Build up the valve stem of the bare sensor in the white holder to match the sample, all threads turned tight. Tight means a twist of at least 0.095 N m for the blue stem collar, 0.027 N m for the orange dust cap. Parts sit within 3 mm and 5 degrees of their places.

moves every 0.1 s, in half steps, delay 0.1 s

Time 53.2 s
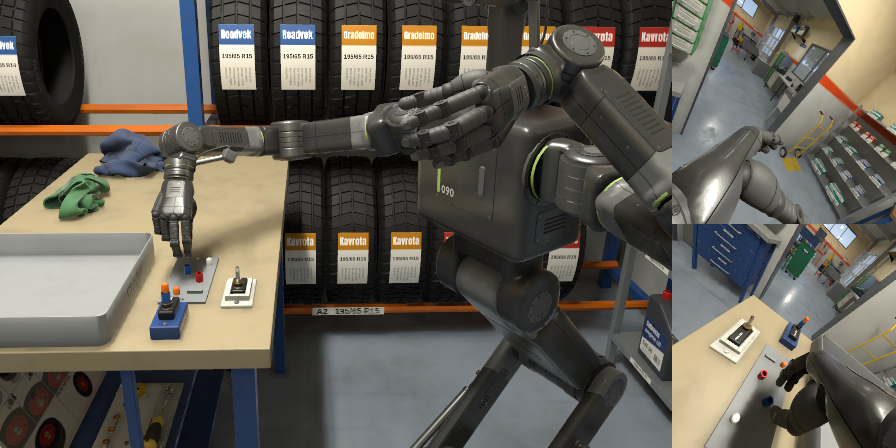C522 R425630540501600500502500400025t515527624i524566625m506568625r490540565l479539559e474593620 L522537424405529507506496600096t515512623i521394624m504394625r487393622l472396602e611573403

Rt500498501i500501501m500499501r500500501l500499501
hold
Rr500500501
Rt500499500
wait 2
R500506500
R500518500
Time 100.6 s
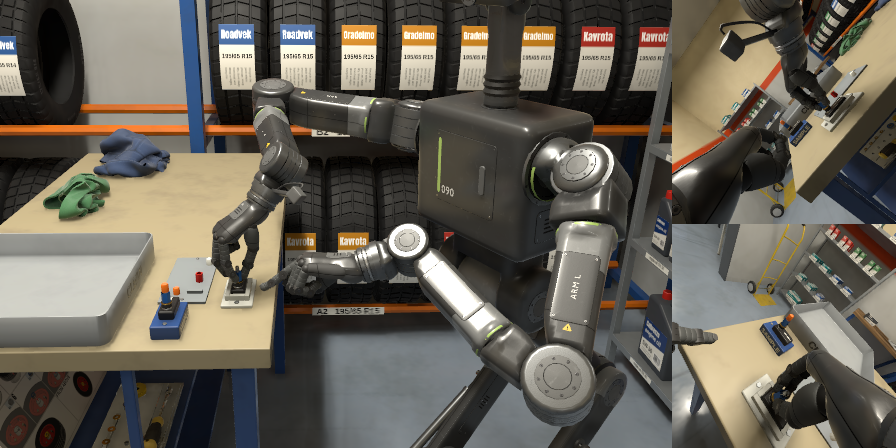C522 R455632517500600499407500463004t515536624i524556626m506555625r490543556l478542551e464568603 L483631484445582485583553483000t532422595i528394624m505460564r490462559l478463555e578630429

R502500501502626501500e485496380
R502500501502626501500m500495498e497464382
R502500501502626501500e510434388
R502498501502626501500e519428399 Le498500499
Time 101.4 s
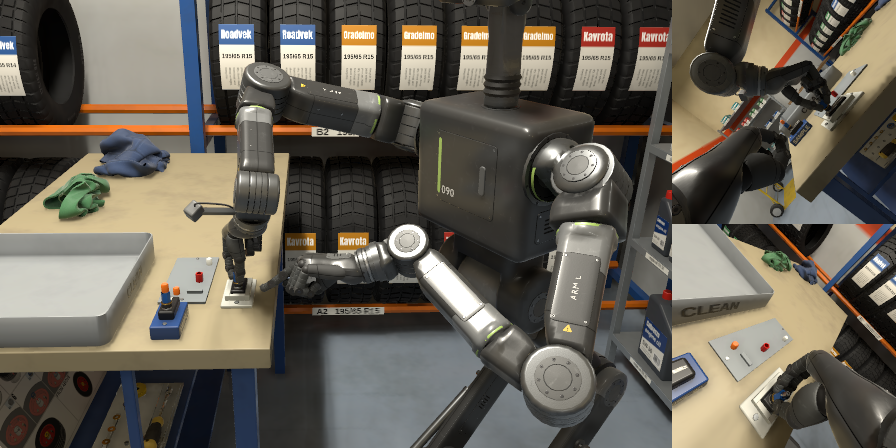C522 R455632516499600500464499593005t514535624i524555625m506556625r490543556l478542551e465555563 L483631484445582485583553483000t532422595i528394624m505460564r490462559l478463555e578630428

R501496503500400500500t501498500i500502500m500502500
R503496503500380500500t500498500i500503500m500503500e499474565
R503496503500378500500t499494500i500508500m500508501r500499502l500499501
R502496501500378500500t499494500m500508501r500497503l500499504e501486597
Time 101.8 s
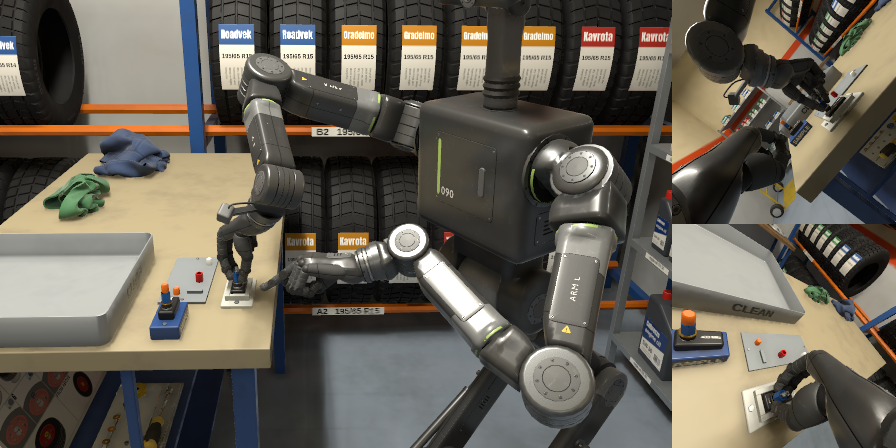C522 R455632517500600500419500559011t516532624i524558625m506558625r490543556l478542551e465551571 L483631484444582485583553483000t532422595i528394624m505460564r490462559l478463555e578630428

R502500501500378500500t500497500m500505500r500498506l500499503e501514618
R502498501498376499500t500501500r500500504l501499505
R501496503498378499500i499500500r500500503l501500503
R501496503497392501500t500501500r500500502l500501503e524512604
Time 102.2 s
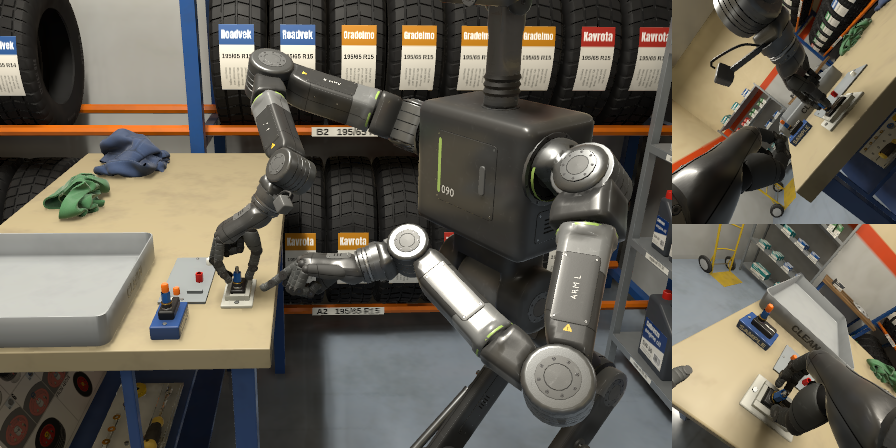C522 R455632517500600501403501477022t515528624i524565625m506565625r490541561l478540555e465552593 L483631484445582485583553483000t532422595i528394624m505460564r490462559l478463555e578630428

R501496503497402501500r500500502l500500502
R500496500500414500500r500500502
R499496497500428500500r500500502
R499498497498436499500r500500502l501500501
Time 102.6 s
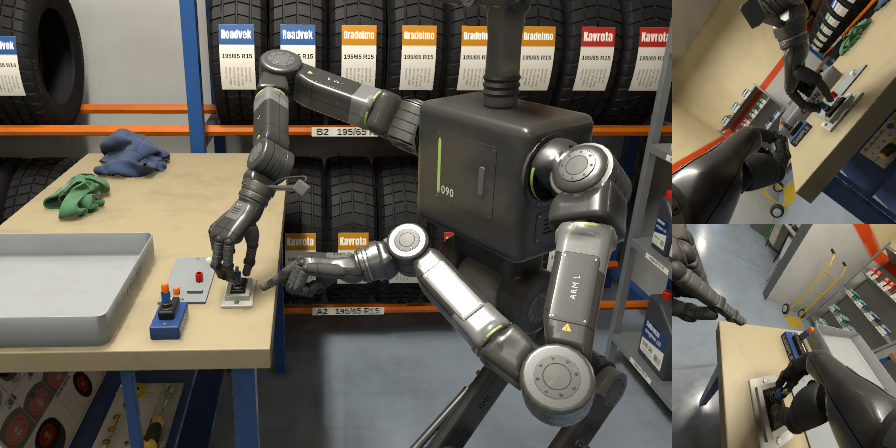C522 R455632517500600501440501420021t515529624i523565625m506565625r490541564l478540558e469553609 L483631484445582485583553483000t532422595i528394624m505460564r490462559l478463555e578630428

R498498499498442499500e503508511
R498496499498442499500l501499501e497534516
R501496498500438500500e492560519
R502498501500436500500e489570509
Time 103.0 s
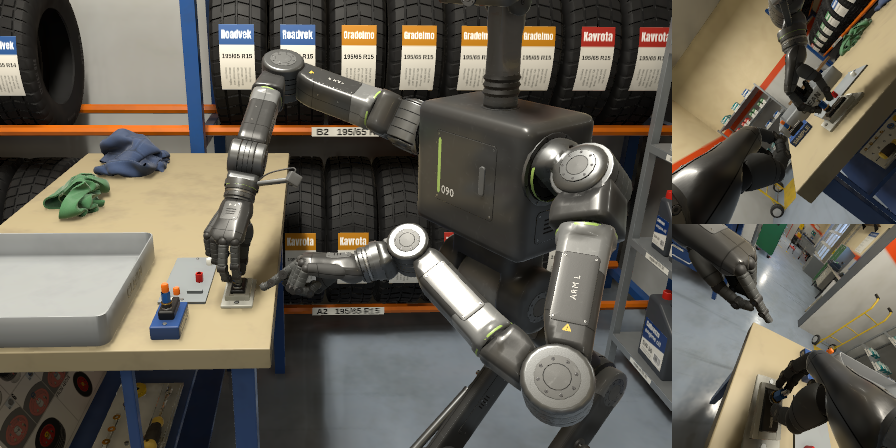C522 R455632517500600500479500402021t515529624i523565625m506565625r490541566l479540559e470555612 L483631484445582485583553483000t532422595i528394624m505460564r490462559l478463555e578630428

R502498501500434500500e490568499
R500498500499424502500e486570485
R501498498499406502500
R503500499500390500500
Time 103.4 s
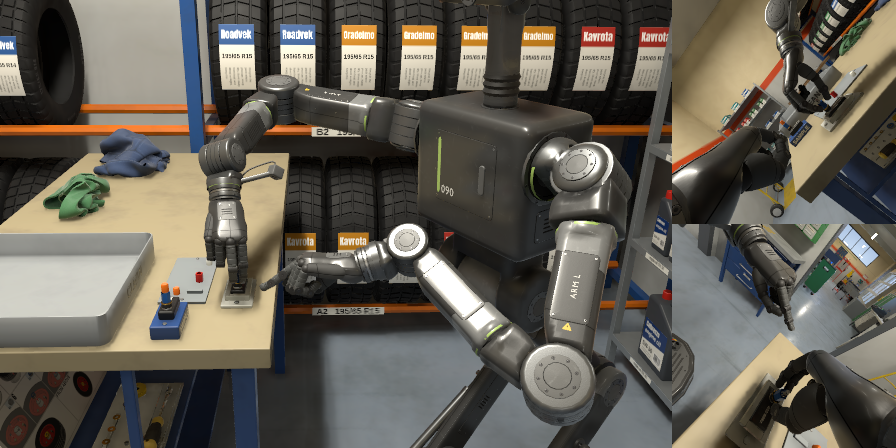C522 R454632517499600500526501403021t515529624i523565625m506565625r490541566l479539560e468569612 L483631484445582485583553483000t532422595i528394624m505460564r490462559l478463555e578630428

R501498496500382500500
R501498496500376500500
R503498497502376501500e478504380
R503498497502374501500t500505500i500496500m500497501e487486379
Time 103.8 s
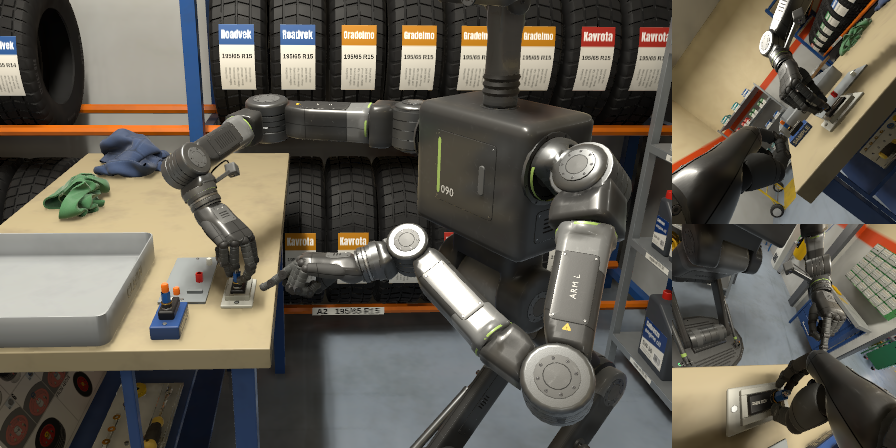C522 R454632517500600499587500451021t515529624i523565625m506565625r490541566l479539560e462576595 L483631484445582485583553483000t532422595i528394624m505460564r490462559l478463555e578630428

R503496497503376503500i500495500m500496501
R503496499503394503500t500505500i500495500m500496500
R500496500503438503500t500505500i500495500m500494500e503490451
Rt500499500i500495500m501494500
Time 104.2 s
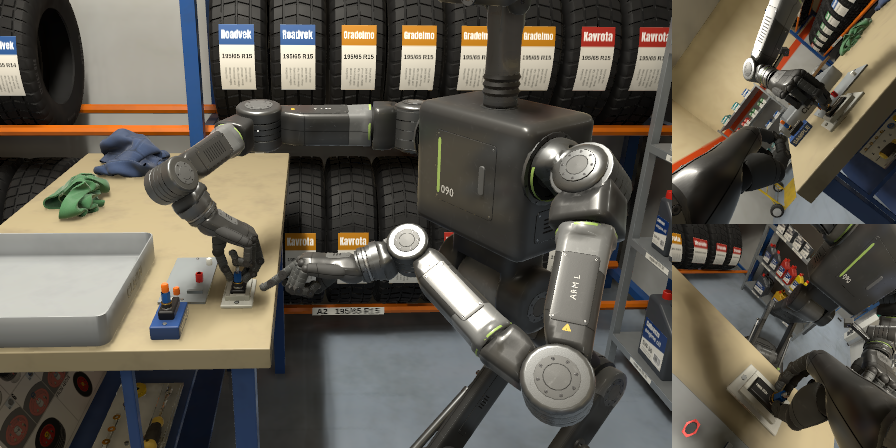C522 R455632516501600499595500530012t515533625i523560625m506561626r490541566l479539560e461574575 L483631484445582485583553483000t532422595i528394624m505460564r490462559l478463555e578630429

R499496502501496503500t500499500i500495500m501497500
R502498501i500494500m500501499
Ri500494499
R502498501499504502500t500507498i500498499m500496499
